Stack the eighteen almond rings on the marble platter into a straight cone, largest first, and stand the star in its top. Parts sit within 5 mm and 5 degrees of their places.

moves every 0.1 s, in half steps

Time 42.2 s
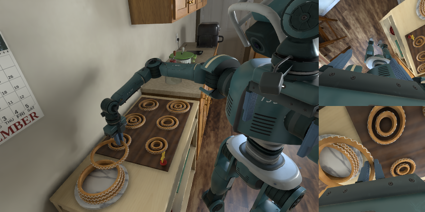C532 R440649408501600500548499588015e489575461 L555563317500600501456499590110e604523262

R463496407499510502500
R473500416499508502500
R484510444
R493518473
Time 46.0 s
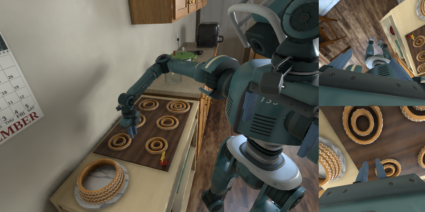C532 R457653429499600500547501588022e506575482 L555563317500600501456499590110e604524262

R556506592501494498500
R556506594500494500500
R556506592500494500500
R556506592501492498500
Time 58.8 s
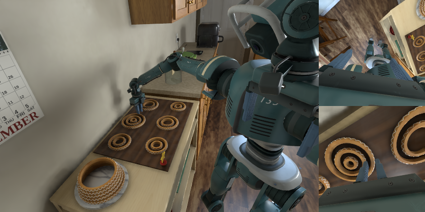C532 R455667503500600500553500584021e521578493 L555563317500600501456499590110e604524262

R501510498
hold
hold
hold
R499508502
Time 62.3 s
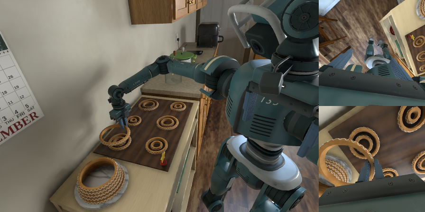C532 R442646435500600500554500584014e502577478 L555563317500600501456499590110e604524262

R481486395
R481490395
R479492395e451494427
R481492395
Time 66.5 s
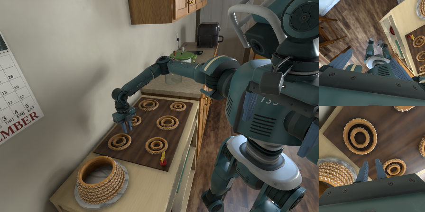C532 R449649434500600500573500569021e504577480 L555563317500600501456499590110e604524262

R536512605500520500500
R536512605500522500500
R536514603501522498500
R535514603501522498500
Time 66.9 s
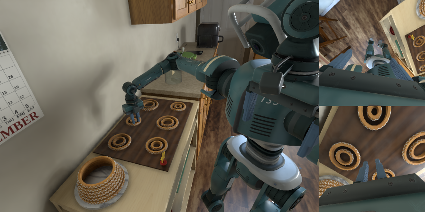C532 R457651457500600500583500556021e519576491 L555563317500600501456499590110e604524262

R535512603500522500500
R536512603502522501500e564500530 Le502500501
R536512605502522501500
R535512603500522500500
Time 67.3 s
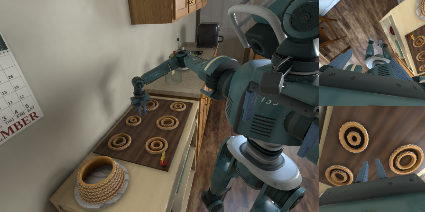C532 R465654480500600500591500542021e532576498 L555563317500600501456499590110e604524262

R536512605500522500500
R536512603500522500500
R536512603500520500500
R536512603500518500500e529500508
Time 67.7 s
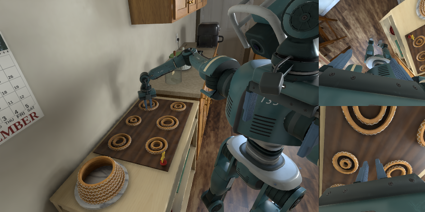C532 R473657502500600499596500527021e542575500 L555563317500600501456499590110e604524263

R534512604502518501500e523504506
R534512604502516501500e515504504
R536512605500516500500e507504504
R535512601500514500500e498510499 Le500500500
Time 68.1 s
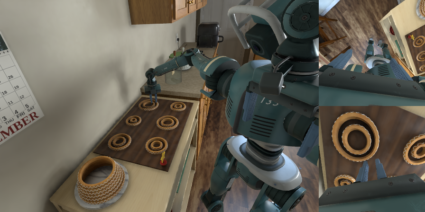C532 R481660525500600499599500515021e546575501 L555563317500600501456499590110e604524263

R530522589502510499500e486514496
R524532573502508501500
R513532543
R504528516
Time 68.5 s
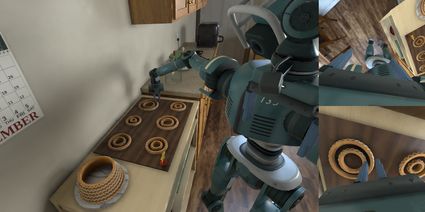C532 R485666538500600500600500510021e542578500 L555563317500600501456499590110e604524263

R499520502
R500510500
hold
hold
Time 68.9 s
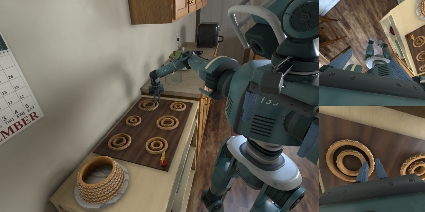C532 R485668538500600500599500510021e540579500 L555563317500600501456499590110e604524263

R501512498
R502522501
R500528500
R500528500
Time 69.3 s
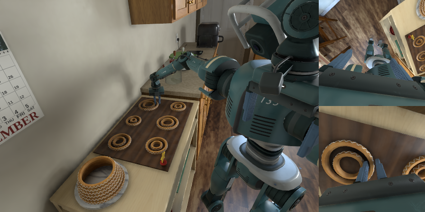C532 R485673538500600500599500510021e538580499 L555563317500600501456499590110e604524263

R500520500
R499510502
hold
R500504500
hold
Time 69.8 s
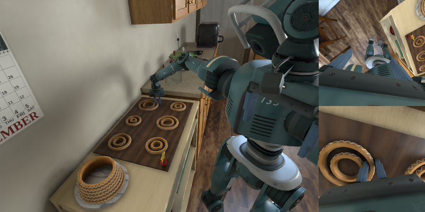C532 R485675538499600500599501510021e536580499 L555563317500600501456499590110e604524263

R500504500501500498488
hold
hold
hold
hold
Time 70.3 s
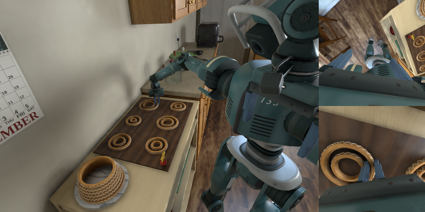C532 R484675538500600500599500510015e535580498 L555563317500600501456499590110e604524263

hold
R504488499
R503468497
R496442484
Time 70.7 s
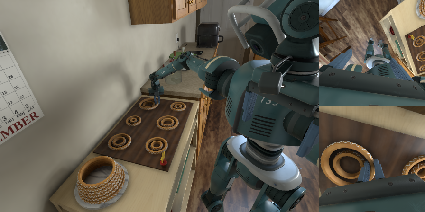C532 R485670537500600500599500510015e538579499 L555563317500600501456499590110e604524263

R488426466500498500500e551482512
R476440436500492500500
R466466410498488501500
R464482397498486499500
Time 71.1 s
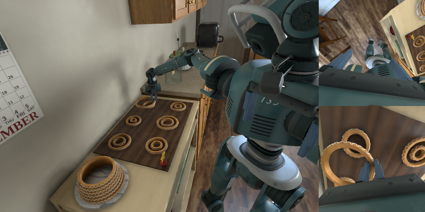C532 R479659522500600500599500516015e545576501 L555563317500600501456499590110e604524263

R464484395500486500500
R463482393500484500500
R462482395498482499500e480504499
R464482397498482499500
